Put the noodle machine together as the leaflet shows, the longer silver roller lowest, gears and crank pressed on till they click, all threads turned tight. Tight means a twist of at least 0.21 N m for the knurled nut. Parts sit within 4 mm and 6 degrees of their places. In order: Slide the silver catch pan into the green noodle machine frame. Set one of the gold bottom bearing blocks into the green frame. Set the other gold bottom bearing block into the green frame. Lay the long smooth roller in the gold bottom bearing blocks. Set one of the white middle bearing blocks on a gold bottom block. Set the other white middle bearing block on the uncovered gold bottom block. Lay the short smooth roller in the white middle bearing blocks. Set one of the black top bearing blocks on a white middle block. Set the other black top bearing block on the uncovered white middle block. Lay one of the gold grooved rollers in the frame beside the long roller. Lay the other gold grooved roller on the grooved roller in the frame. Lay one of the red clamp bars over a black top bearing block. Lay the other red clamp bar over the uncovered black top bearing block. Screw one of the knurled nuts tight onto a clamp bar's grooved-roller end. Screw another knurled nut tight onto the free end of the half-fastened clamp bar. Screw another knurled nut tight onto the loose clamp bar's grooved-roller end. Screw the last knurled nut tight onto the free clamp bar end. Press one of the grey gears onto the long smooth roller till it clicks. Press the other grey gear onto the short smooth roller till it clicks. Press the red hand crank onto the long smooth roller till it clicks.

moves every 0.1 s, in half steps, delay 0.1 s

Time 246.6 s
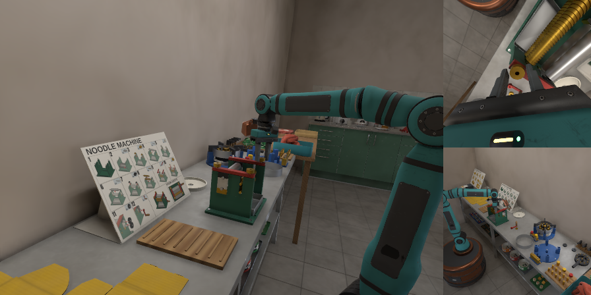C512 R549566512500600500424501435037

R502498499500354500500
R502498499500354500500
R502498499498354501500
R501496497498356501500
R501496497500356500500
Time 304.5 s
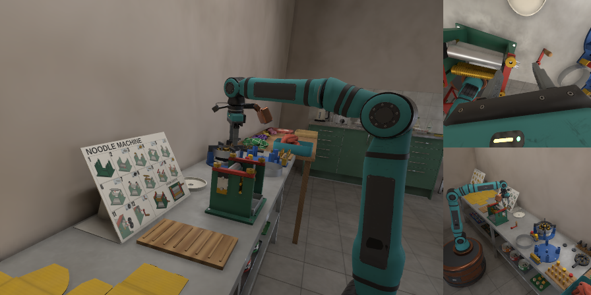C512 R517549528505598517473485595062

R459532578543404465500
R455562584547392454500
R452576588548386447500
R449580591546388442500
R443578592542396442500
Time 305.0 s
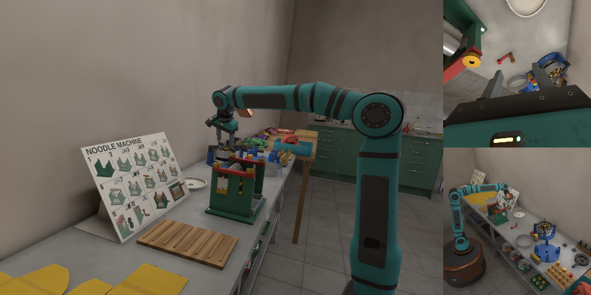C512 R507559546508585551412482544062

R448562583534420454500
R457540566523446468500
R474520540512472483500
R487508519
hold
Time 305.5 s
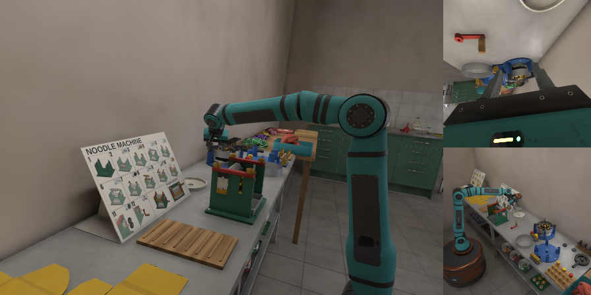C512 R499568559504575566400500506062

hold
hold
hold
B500497500
B499491500
B499483500
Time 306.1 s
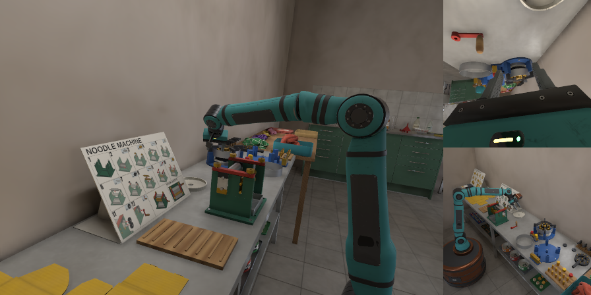C512 R499568560504574567400500506062

B499476500
B498470500
B498464500
B497459500
B497453500
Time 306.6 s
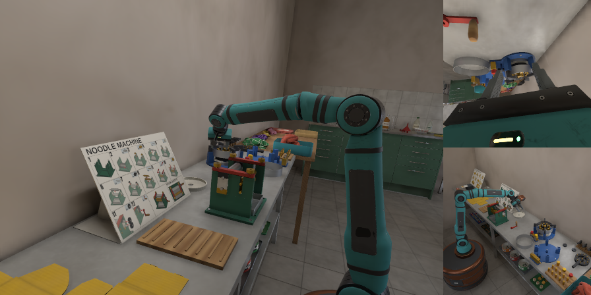C512 R506568576504574567400500506062

B497448500
B497443500
B496439500
B496435500
B496432500
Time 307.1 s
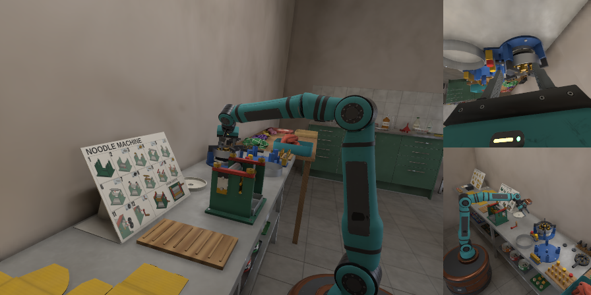C512 R517568605504575567400500506062

R502498499 B496430500
B495428500
B495426499
B495426499
B496426500
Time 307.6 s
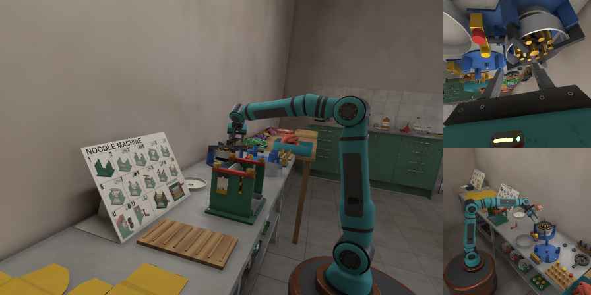C512 R532568641504575566400500506062

B496427500
B496428500
B495430500
B495432500
B496436500
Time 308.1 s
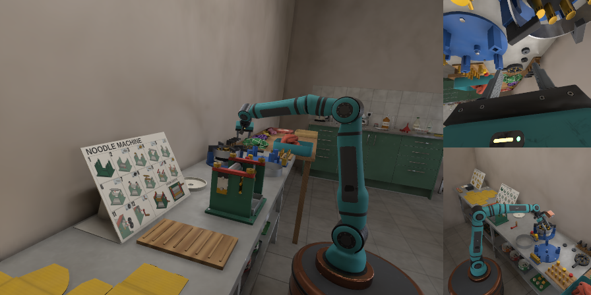C512 R546568676504575566400500506062

B497440500
B497444500
B497448500
B497454500
B497460500
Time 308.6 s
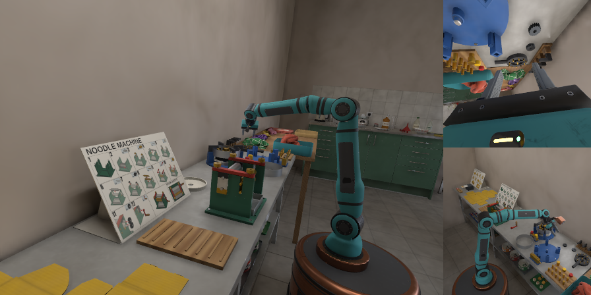C512 R556569704504575566400500506062

B498465500
B498471500
B499478500
B499485500
B499492500
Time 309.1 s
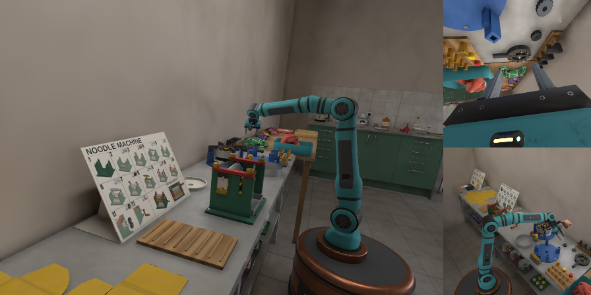C512 R561568717504575566400500506062

hold
hold
hold
hold
R491504515
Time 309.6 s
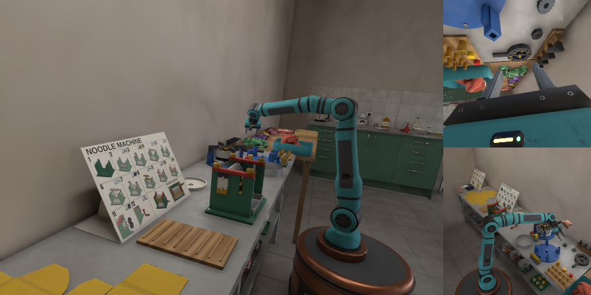C512 R562569717504575567400500506062

R480512533
R459530565
R444548589500500500493
R433568605
R431582608
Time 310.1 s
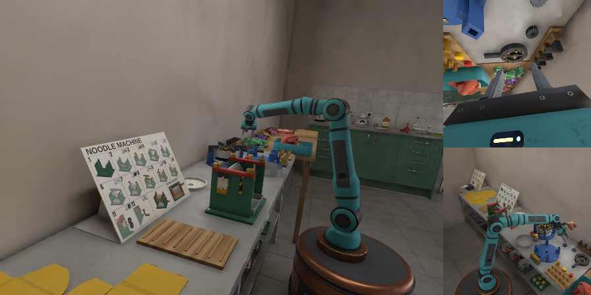C512 R553576731504575566400500506055

R437592599503500501500
R449596585
R463584559
R478564534
R491540513
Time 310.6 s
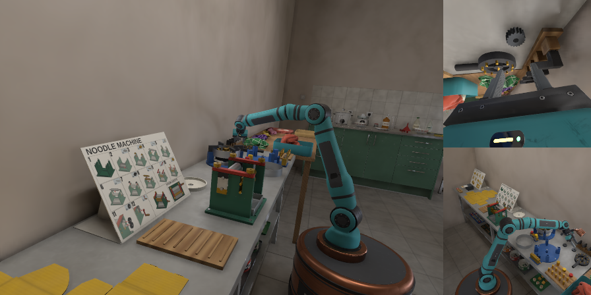C512 R543593747504574567400500506054

R494532507500500500500
hold
hold
hold
R501496497
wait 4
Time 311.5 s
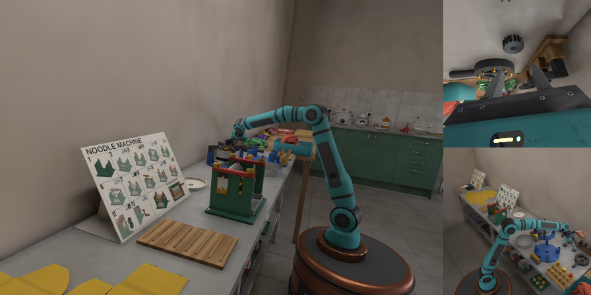C512 R542598748504574567400500506054

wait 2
R500508489
R497524484
R497542484
R498552490
R499552494
R501544497
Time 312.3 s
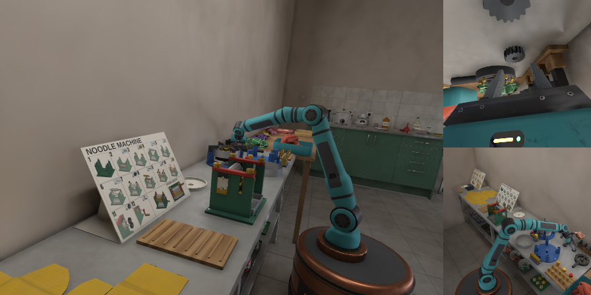C512 R541605746504574567400500506055

R501528497
R501512497
R501502497
R501498497500500500460
R501498497500500500460
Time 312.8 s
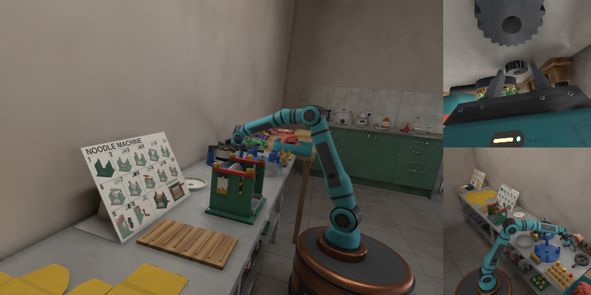C512 R541610746504574567400500506055

R501498497500500500460
R501498497500500500490
R501498497500500500490
R501498497500500500490
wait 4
R501476493
R501452482498500501500
R500414452494502505500
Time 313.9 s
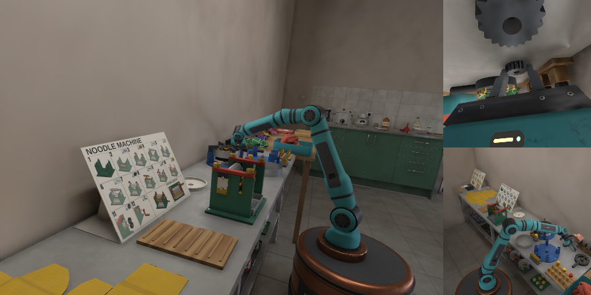C512 R541609745504574567400500506039

R499388421489502509500
R499374393483504512500
R499376373478504514500
R497386358473504517500
R497394350469504519500
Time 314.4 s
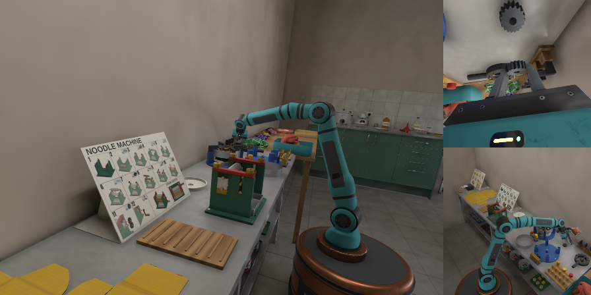C512 R541587727500581559401494509039

R498404341467506519500
R496414332464506518500
R496426326463506519500
R495436320458504519500
R496446317455504518500
